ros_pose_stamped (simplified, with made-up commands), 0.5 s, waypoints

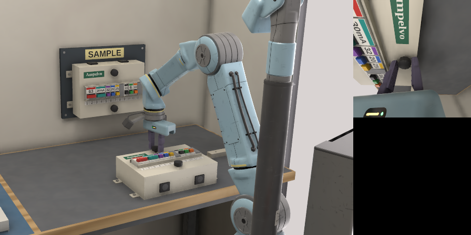R 517 -93 88, 0 0 -100, 100 -2 0, 29. Base. Camera -511 980 621, 63 -72 -28, -75 -66 4
pose: {position: {x: 0.5172, y: -0.0926, z: 0.0881}, orientation: {x: 0.715, y: 0.699, z: 0.001, w: 0.000}}
gripper: {position: 0.0294}
base: {forward: 0.0000, left: 0.0000, turn_left: 0.000}

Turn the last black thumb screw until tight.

pose: {position: {x: 0.5089, y: -0.0799, z: 0.0883}, orientation: {x: 0.242, y: 0.970, z: 0.001, w: 0.000}}
base: {forward: 0.0000, left: 0.0001, turn_left: 0.000}
